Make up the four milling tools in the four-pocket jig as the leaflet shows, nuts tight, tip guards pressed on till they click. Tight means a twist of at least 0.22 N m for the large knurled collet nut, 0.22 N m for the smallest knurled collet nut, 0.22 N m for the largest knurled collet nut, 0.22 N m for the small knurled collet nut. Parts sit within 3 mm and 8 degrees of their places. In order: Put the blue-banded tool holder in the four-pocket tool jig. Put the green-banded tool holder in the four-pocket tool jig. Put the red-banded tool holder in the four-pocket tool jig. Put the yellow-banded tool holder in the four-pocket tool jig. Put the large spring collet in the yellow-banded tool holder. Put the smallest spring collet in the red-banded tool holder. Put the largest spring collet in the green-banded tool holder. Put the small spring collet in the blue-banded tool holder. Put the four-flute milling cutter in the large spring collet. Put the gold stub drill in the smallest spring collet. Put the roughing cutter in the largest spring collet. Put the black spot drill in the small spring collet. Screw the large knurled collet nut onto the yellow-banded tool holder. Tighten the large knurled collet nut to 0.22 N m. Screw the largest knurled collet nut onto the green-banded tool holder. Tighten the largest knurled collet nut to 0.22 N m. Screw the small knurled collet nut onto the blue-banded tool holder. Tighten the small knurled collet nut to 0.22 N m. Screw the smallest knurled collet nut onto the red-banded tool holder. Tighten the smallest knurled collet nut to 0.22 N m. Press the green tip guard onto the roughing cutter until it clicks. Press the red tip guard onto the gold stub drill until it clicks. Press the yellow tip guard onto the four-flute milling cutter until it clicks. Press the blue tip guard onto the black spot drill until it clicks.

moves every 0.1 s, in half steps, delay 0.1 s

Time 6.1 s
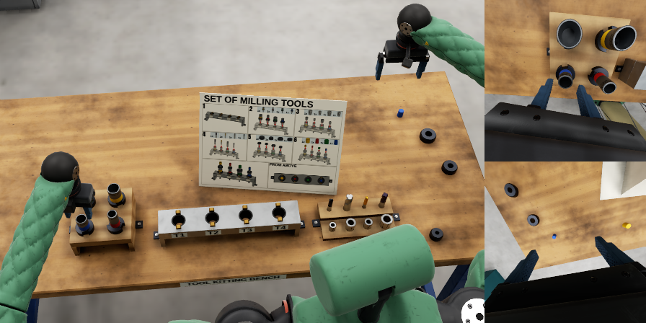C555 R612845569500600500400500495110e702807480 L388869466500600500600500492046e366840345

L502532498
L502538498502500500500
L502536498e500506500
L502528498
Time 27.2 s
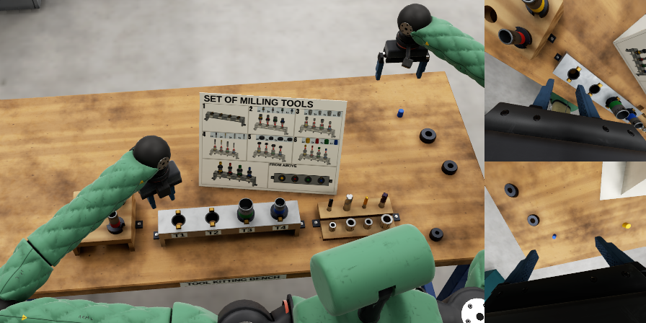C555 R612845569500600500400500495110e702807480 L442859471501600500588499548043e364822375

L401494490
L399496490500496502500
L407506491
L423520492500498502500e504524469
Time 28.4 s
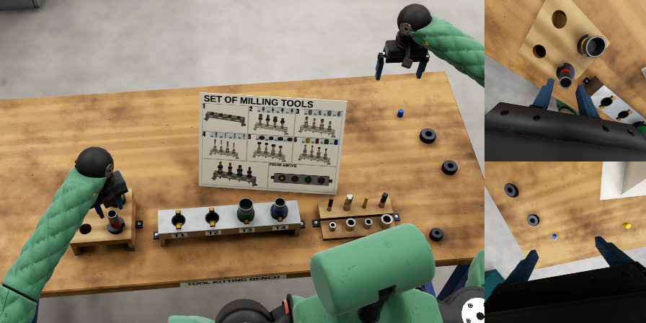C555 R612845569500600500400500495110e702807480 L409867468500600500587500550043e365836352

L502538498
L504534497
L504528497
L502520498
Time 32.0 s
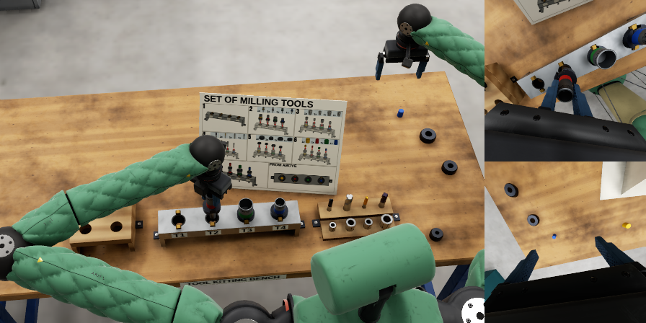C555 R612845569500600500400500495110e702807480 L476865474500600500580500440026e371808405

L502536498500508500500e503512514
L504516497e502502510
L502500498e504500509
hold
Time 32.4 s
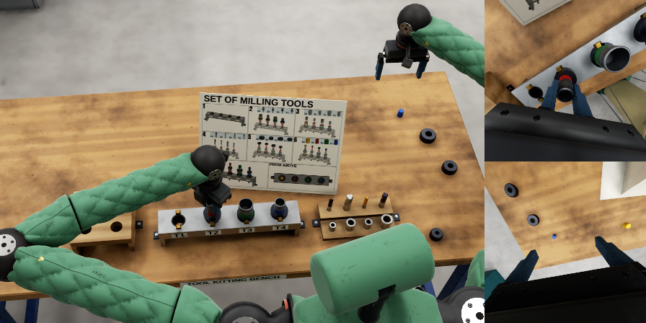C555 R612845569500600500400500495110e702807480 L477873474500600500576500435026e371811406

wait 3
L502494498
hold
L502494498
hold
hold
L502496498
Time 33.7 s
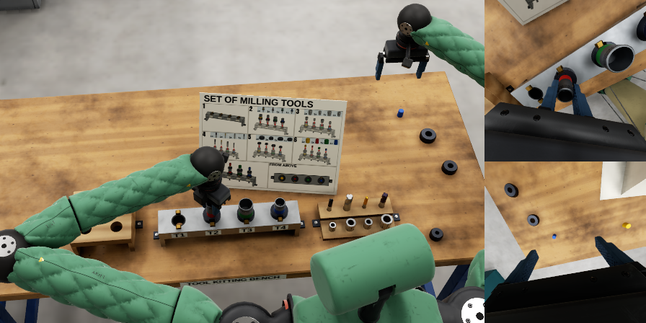C555 R612845569500600500400500495110e702807480 L476875474500600500576500435026e370812406

L502504498
L502502498
L502502498
L502504498
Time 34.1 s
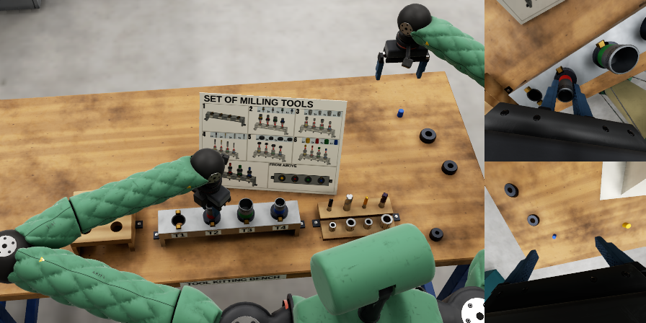C555 R612845569500600500400500495110e702807480 L476877474500600500576500435026e370812406

L502494498
hold
hold
hold
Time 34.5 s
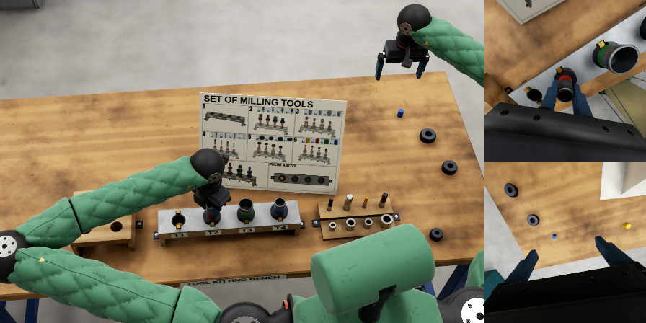C555 R612845569500600500400500495110e702807480 L476877474500600500576500435026e370813406

hold
hold
L502498498500500500515
hold
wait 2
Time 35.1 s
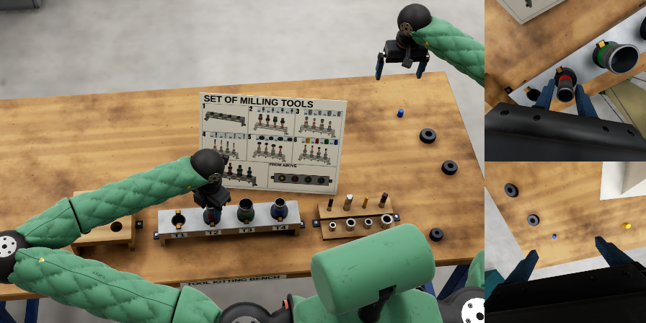C555 R612845569500600500400500495110e702807480 L476877474500600500576500435041e370813406

L502486498
L502462498500496502500
L498440498500492502504
L490430502500486500500
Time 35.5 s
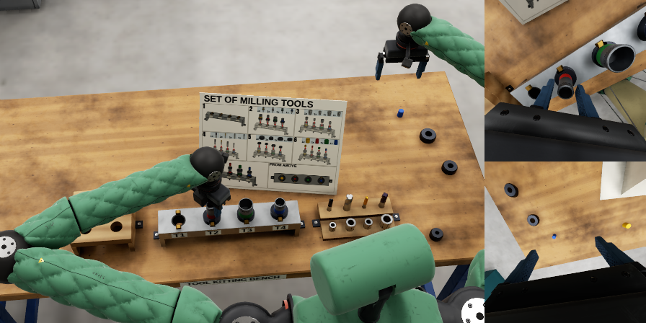C555 R612845569500600500400500495110e702807480 L476873474500600500577500436041e370812406

L469432506500482500511
L437452512500480500500e488504457
L410472519498478500500e481518442
L398488521498476500500e486526446
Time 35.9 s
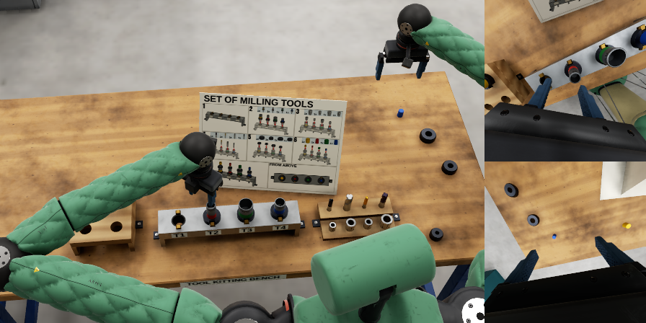C555 R612845569500600500400500495110e702807480 L468861476500600501584500446052e368811398

L396496521500476500500
L400498521500478502500
L400496523500478502500
L398496523500476502500
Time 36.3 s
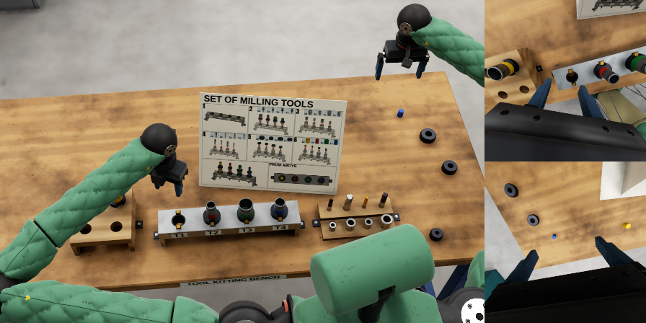C555 R612845569500600500400500495110e702807480 L446859481501600500592499462052e365818384

L400500521500476502500
L396502521500476502500
L404506520502478502500
L416518518500480502500
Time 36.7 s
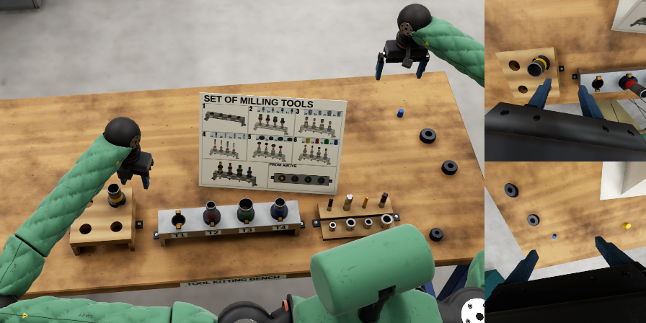C555 R612845569500600500400500495110e702807480 L422860486501600500598499479052e364823375

L435528514500484502500
L467530508
L488526502500496502500
hold
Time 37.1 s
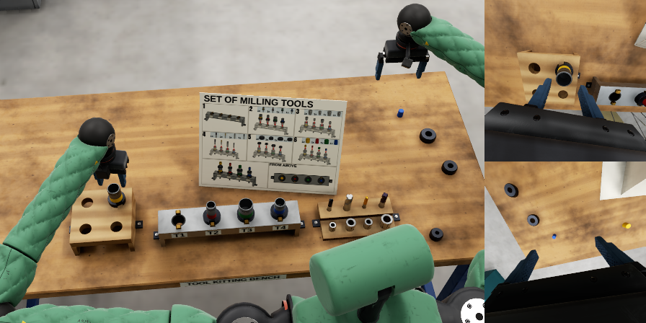C555 R612845569500600500400500495110e702807480 L408866489501600500600499491052e364826372

hold
L502496498
hold
L502504500
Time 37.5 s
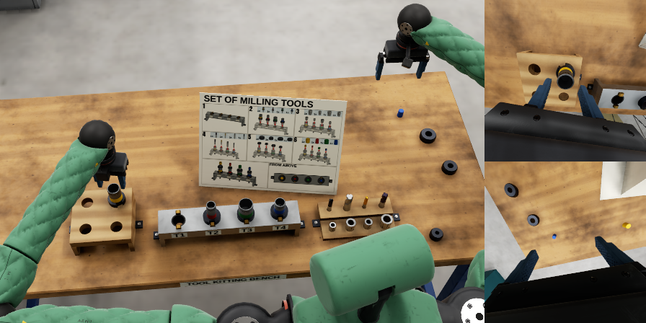C555 R612845569500600500400500495110e702807480 L407868489500600500600500492052e364826371

L504520499
L504532499
L502536498
L502534498
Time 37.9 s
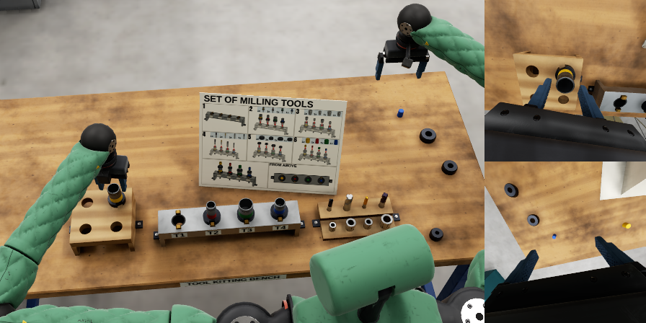C555 R612845569500600500400500495110e702807480 L408872490500600500600500492052e364826371

L502526498
L502514498
hold
hold
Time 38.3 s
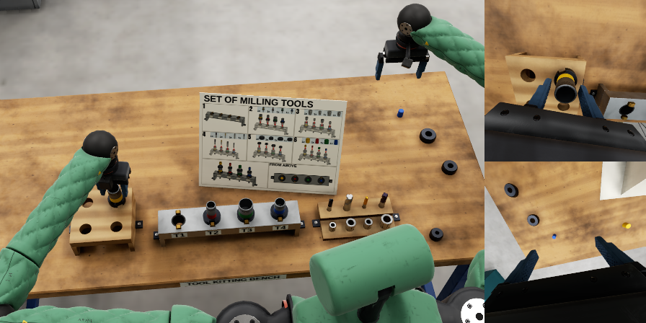C555 R612845569500600500400500495110e702807480 L407879490500600500600500492052e364827371

L502496498502500500460
L502498498502500500460
L502498498500500500460
L504496499500500500462
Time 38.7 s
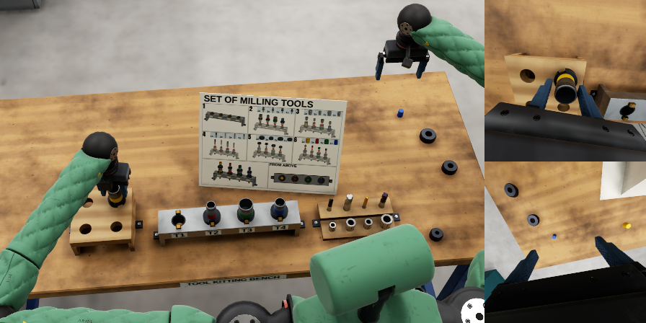C555 R612845569500600500400500495110e702807480 L407879490500600501600500492038e364827370

L502494500
L502476500500502500500
L502450498500504500500
L504418497500508500500
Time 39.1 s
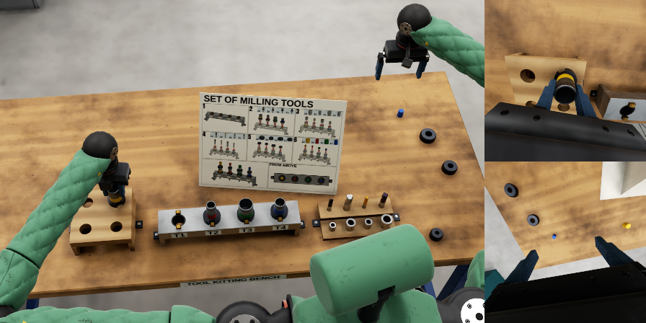C555 R612845569500600500400500495110e702807480 L407878490500600500600500491036e364827371

L506396497500512500500
L515398495500514500500
L528412489500514500500
L553438480500514500500e504482522
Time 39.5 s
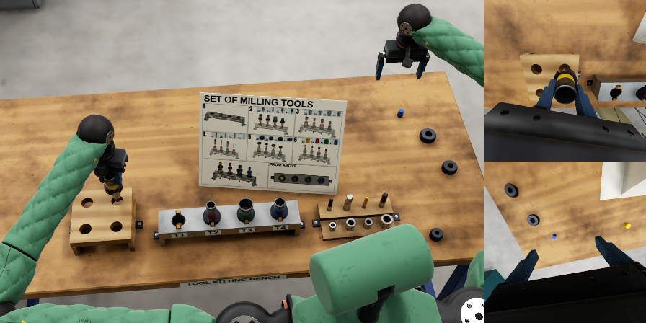C555 R612844569500600500400500495110e702807480 L409860489500600500599500483036e364825372

L580458469500514500500e502482522
L597472462500514500500e502480524
L601482461500514500500e503478526
L599488461500514500500e502480530
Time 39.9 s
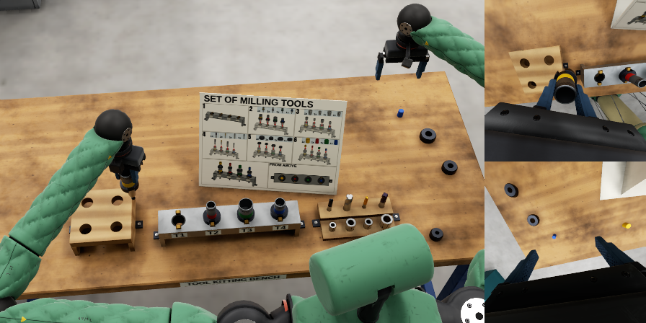C555 R612845569500600500400500495110e702807480 L424851483500600500596500473036e364822375

L599492461500516500500
L591504465500516500500
L586516468500514500500
L559542477500512500500
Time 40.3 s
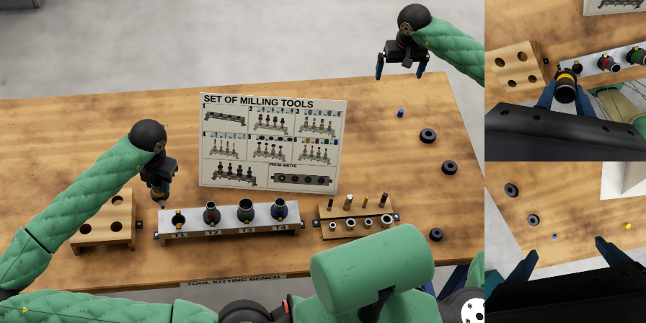C555 R612845569500600500400500495110e702807480 L445851476500600500592500461036e365819381

L528564487500512500500
L509572494500512500500
L504572497500510500500
L502556498500508500500
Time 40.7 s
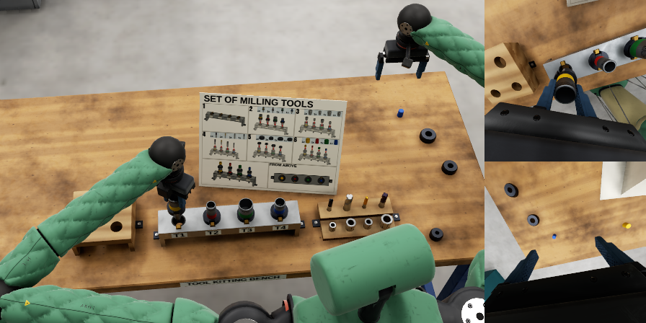C555 R612845569500600500400500495110e702807480 L453864473500600500588500453036e365820383

L502536498
L504514497
hold
hold
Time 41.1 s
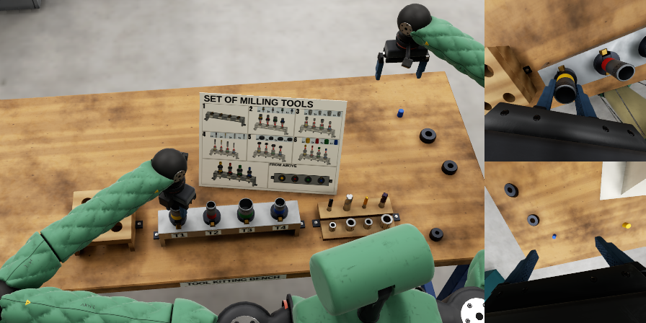C555 R612845569500600500400500495110e702807480 L453875473500600500586500450036e365822382

hold
L502496498
L501502496500502500500
L501504496
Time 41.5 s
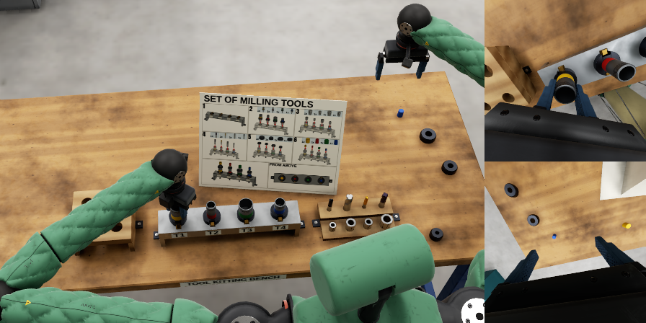C555 R612845569500600500400500495110e702807480 L453875473500600500586500450036e365822382

L502502498e499492506
L502502498
L502502498
L502504498
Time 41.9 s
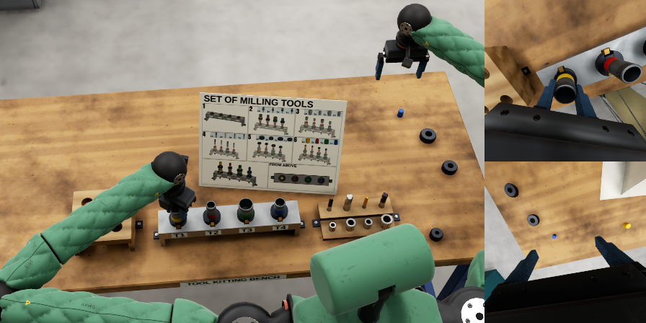C555 R612845569500600500400500495110e702807480 L453878472500600500586500449036e365822382

L502502500
L502492498
hold
hold
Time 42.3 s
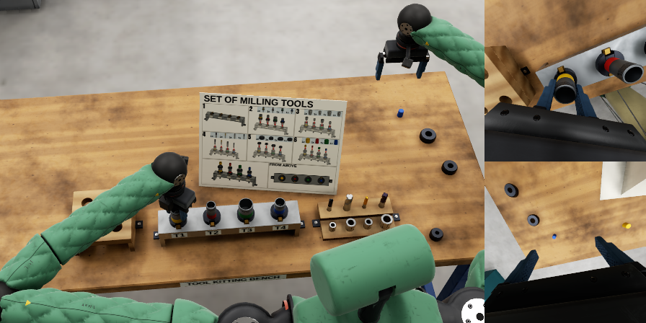C555 R612845569500600500400500495110e702807480 L453878472500600500586500449036e365822382

hold
hold
hold
R493506475500510500472 L502494500500500500514
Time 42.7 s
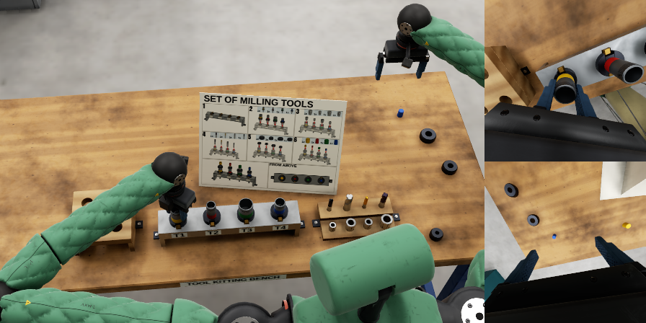C555 R612845569500600500400500495110e702807480 L453878472500600500586500449036e365822382

R483518450500522500460 L502492500500498500500
R477528431500542500460 L502470498500490500500
R470532416500562500460 L502442500500478500515
R466536407500570500463e516512489 L500432510500464500500
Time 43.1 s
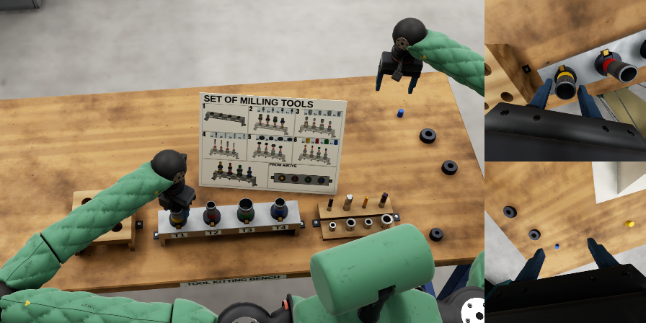C555 R608850557501600500402501519072e705809478 L452874472500600500589500454056e365822382

R466536407500572502500e514508489 L493436528500452500509
R465536409498570502500e507508495 L485460560500442500500
R465538409498570500500e506508497 L478484590500434500500
R465538409500572500500 L472502603500430500500
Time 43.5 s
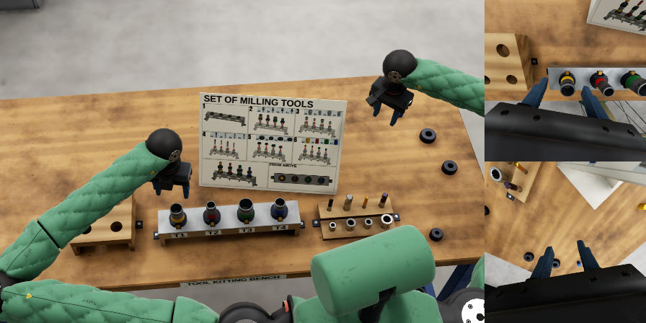C555 R600858537500600500426500567046e709810474 L450863482500600500600500491065e365818387

R464538405500574502500 L471510605500428502500
R466536407498572502500 L472512603500428502500e520474576
R467534409498570500500 L474510600502430502500e524474577
R466534407500570500500 L474512600502430502500e527480578
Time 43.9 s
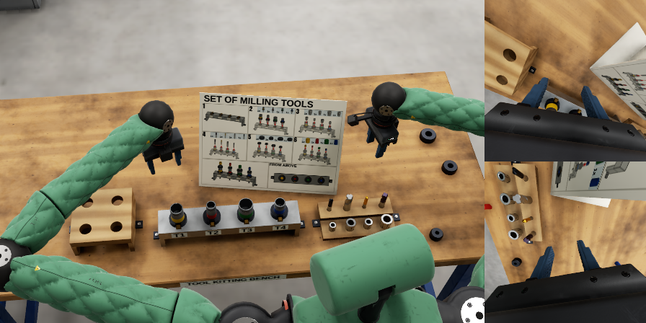C555 R592867517500600500473500596046e711812473 L443866506500600499589500545065e369813401

R464536405500572500500 L472514603502428500500e529482578
R465534409498570502500 L472514603502428500500e531484578
R464536407498572502500 L471512605502428502500e536486583
R467538411500572500500 L475510594500436502500e537488581
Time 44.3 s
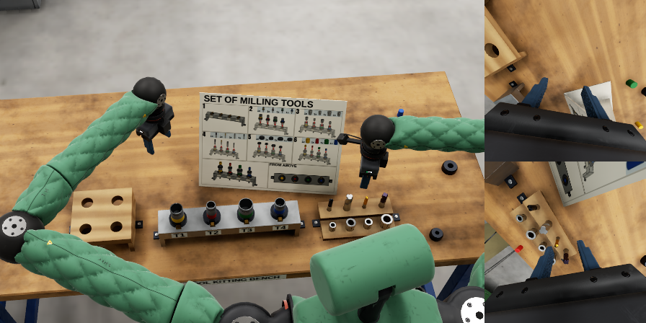C555 R584875496500600500526500596046e708813475 L437869529501600500552500585065e374809416

R467544411500572500500 L477510586500442502500e536492573
R472546424500566502500 L483508562502462502500
R478550439500556502500e470526524 L489504541502484502500
R489544463498534500500 L495500519
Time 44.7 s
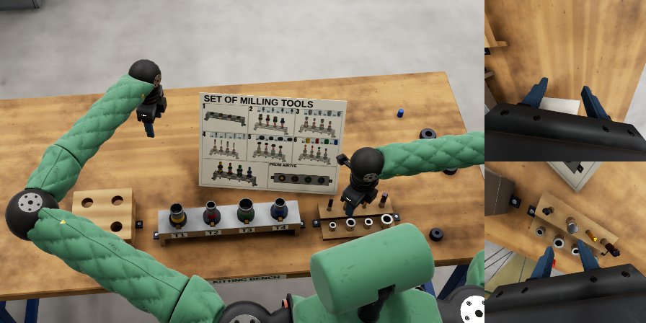C555 R577886479500600501571500571046e702816481 L432872546500600499519501598065e380807429

R497534482498514500500
R501516494500504500500 L504496497502500500500
R502502498
R502498498 L502496498
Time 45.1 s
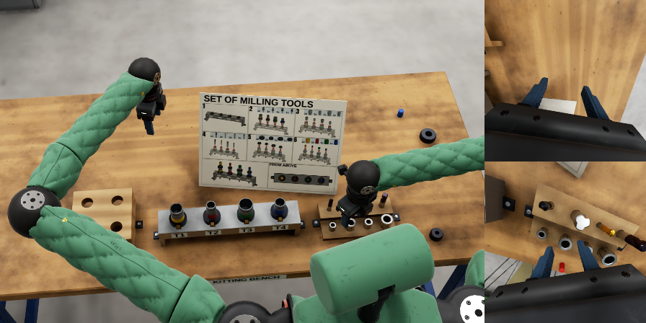C555 R576892476500600500578500562046e700820483 L431872547500600500518500598065e381807431

hold
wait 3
R504496497
hold
R502496498
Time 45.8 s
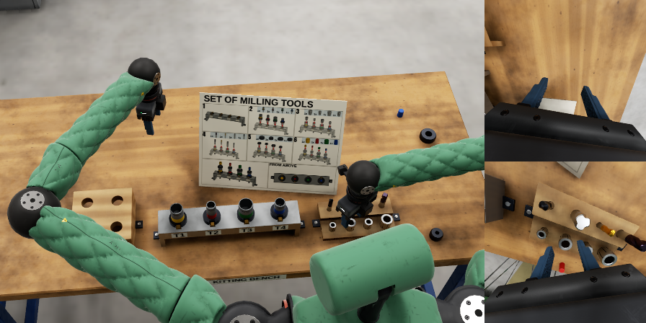C555 R576892475500600500578500563046e700820483 L431872547500600500518500598065e381807430

hold
hold
R502512500
R502524500 L502496498
R502524498
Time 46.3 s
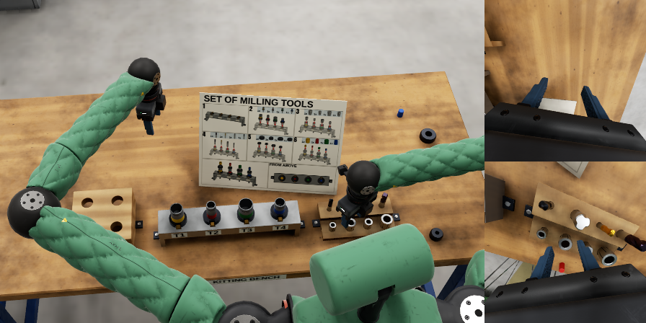C555 R576893476500600500578500563046e700820483 L431872547500600500518500598065e381807430

R502516498
R502508498
R502502498
hold
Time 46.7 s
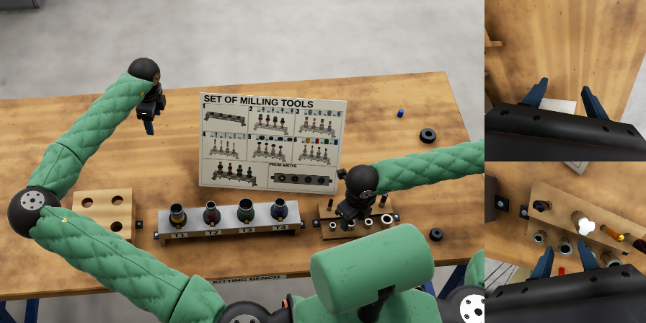C555 R576898476500600500578500563046e700823483 L431872547500600500518500598065e381807430

R502498498500500502460
R502498498500500502460
R502498498500500500460
hold
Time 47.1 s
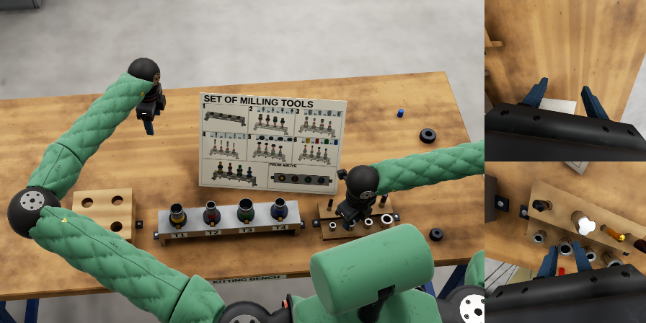C555 R576898475500600500578500563030e700824483 L431872547500600500518500598065e381807430

R502492498
R502470498
R497444496e492468501
R476424492e472454515
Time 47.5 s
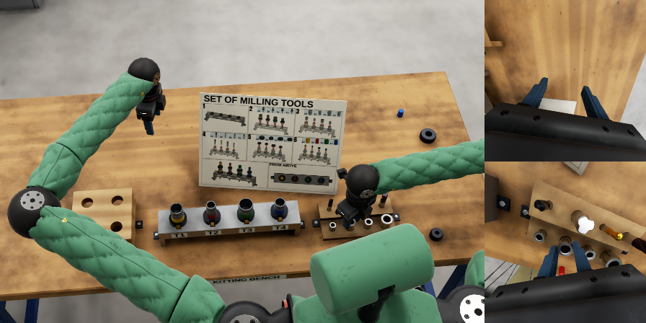C555 R576895475500600500578500563029e700822483 L431872547500600500518500598065e381807430

R448416485e443450533
R427430479
R412448476
R403458473
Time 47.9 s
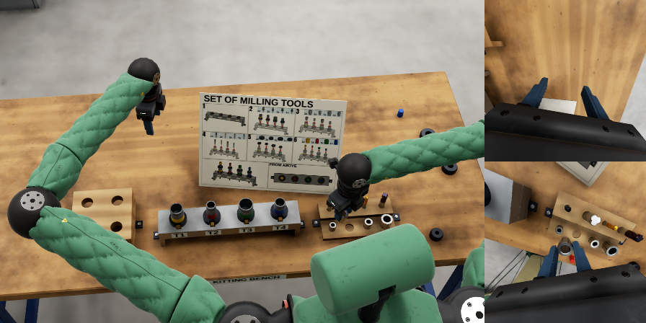C555 R565879473500600500578500563029e689811489 L431872547500600500518500598065e381807430

R401468472e385478550
R401474472e386480544
R401474472e381486536
R398474476e380488531
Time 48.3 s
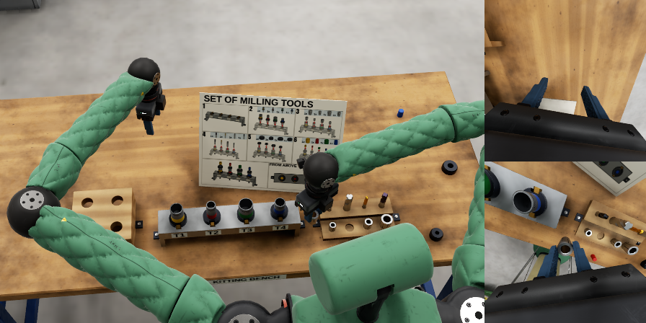C555 R543872467500600500578500563029e664805500 L431872547500600500518500598065e381807431

R395474483e382488524
R394474487
R395474491
R398474497
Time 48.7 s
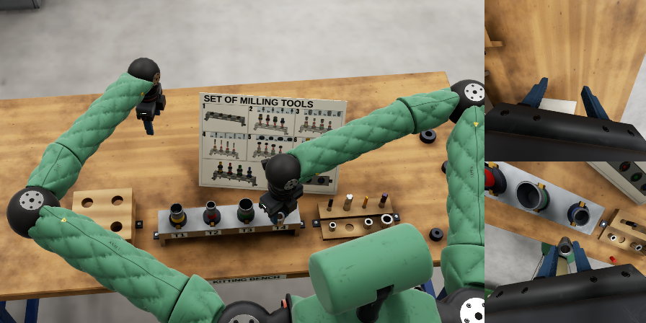C555 R519867463501600500578500563029e637800505 L431872547500600500518500598065e381806431

R398474501
R399476506
R396474511
R399474517
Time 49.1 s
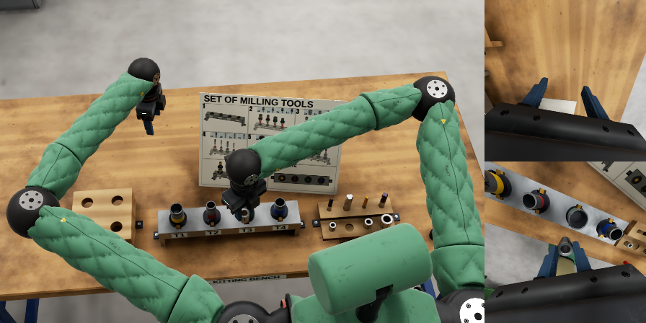C555 R496862464501600500578500563029e614798506 L431872547500600500518500598065e381806431

R400476521
R400476521
R400478521
R406488521
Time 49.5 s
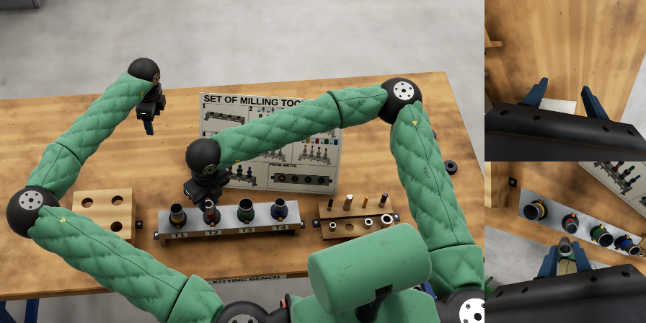C555 R473857468501600499578500563029e593797503 L431872547500600500518500598065e381806431

R416502520
R443526513
R471546507
R491546504
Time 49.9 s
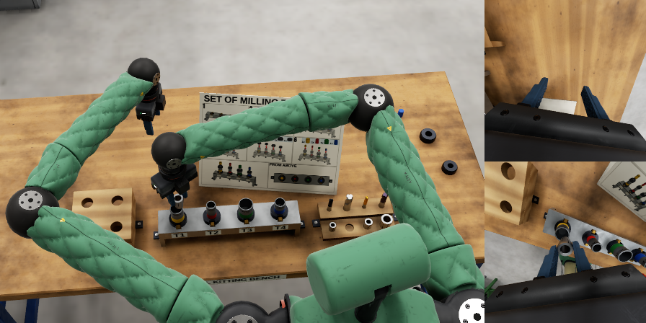C555 R454859472501600500578500563029e578798499 L431872547500600500518500598065e381806431

R500534502
R504518497
hold
hold
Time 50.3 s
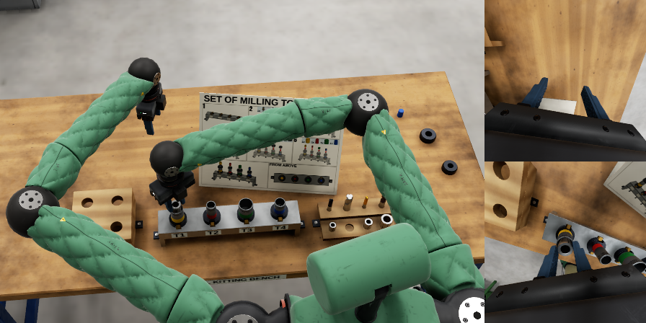C555 R453867473500600500578500563029e576803499 L431872547500600500518500598065e381806431

hold
hold
R502500500
R502504500
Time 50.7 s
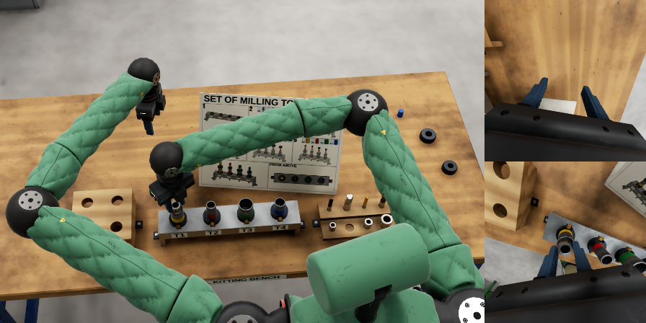C555 R452867472500600500578500563029e576803499 L431872547500600500518500598065e381806431

R504506497
R504506497
R502504500
R502504498
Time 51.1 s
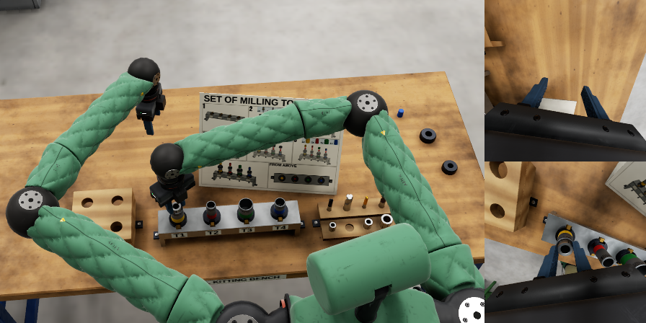C555 R453869473500600500578500563029e576804499 L431872547500600500518500598065e381806431

R502506498
R502506498
R502496498
hold
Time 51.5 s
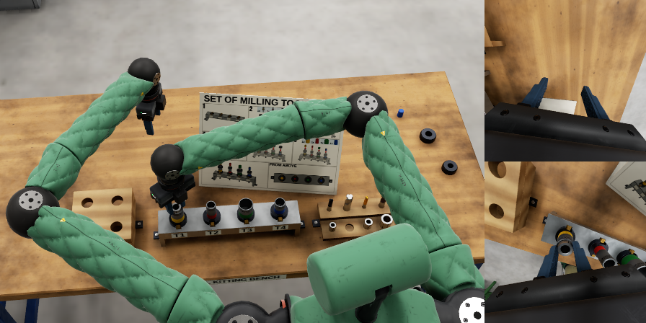C555 R453870473500600500578500563029e576804499 L431872547500600500518500598065e381806431

hold
hold
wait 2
R504496499500500500515
hold
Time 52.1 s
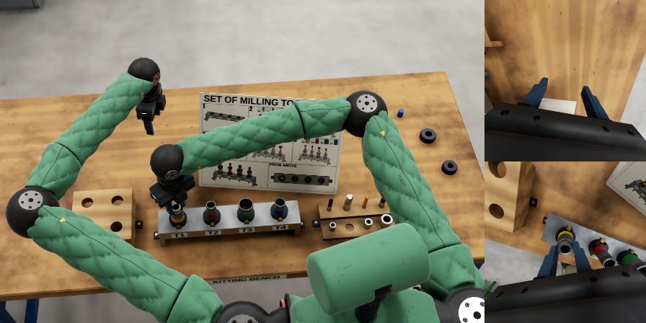C555 R452870473500600500578500563029e576804499 L431872547500600500518500598065e381806431

R502498498
hold
R502496498
R504480497500502500500
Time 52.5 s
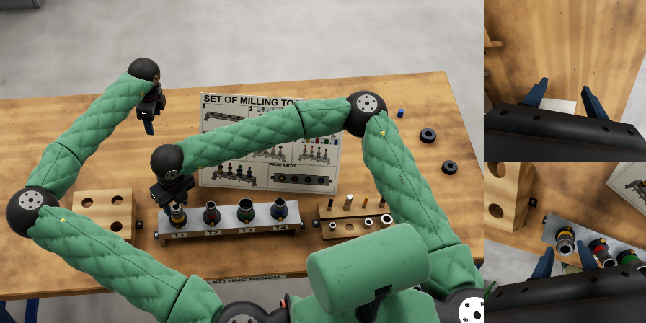C555 R453870473500600500578500563044e576804499 L431872547500600500518500598065e381806431

R507458497500504500494
R529452493500506500500
R559462487500508500496
R587484484500510500500
